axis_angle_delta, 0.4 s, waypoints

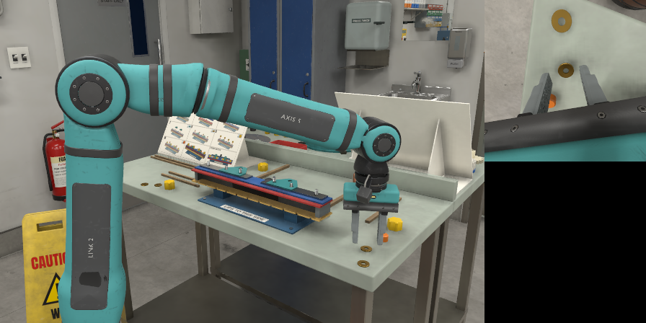R 416 -481 30, 0 0 -100, -26 96 0, 41. Base. Camera -461 -635 477, 85 44 -30, 46 -89 -3

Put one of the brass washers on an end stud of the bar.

position: 0.1 0.1 -1.8; rotation: -0.88 -0.03 0.47 0.1
base: 0.0 0.0 0.0
